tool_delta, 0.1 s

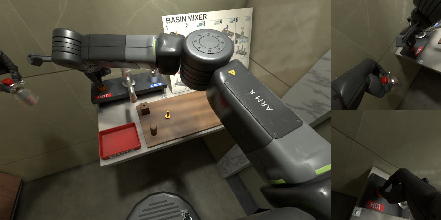R -249 348 415, -1 100 6, -16 -6 99, 0, tips 15 39 124, 17 55 125, 6 45 63, -10 42 56, -22 41 51. L -422 252 290, 0 100 0, -9 0 -100, 9, tips 15 -29 124, 15 -61 125, 6 -45 63, -10 -43 56, -22 -42 51. Base. Head -11 46. Camera 1325, 1 78 63, 100 -2 0

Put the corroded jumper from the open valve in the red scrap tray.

R500500498t502514495i502485494m500500500r500501499l500500500 L500500499500500500491t502482494i503518493r500500500l501501500 B500500500
